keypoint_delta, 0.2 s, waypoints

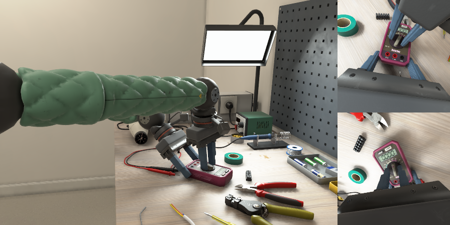R 115 346 771, 11 99 7, -74 13 -66, 23. L 76 376 798, 63 67 -40, -54 0 -84, 74. Camera 391, 0 25 97, 100 0 0

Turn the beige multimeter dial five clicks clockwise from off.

R496483495504500504498501498 L501500501504501507493501489
